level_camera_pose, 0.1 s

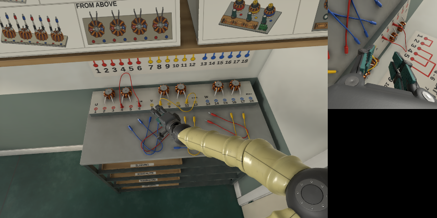R -48 815 500, -46 51 73, -39 -85 35, 50. Base. Camera 965, -2 84 54, 100 3 0
R488704375454551573461415535050 B500500500

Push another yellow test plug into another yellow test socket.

R494703376458563566440427532050
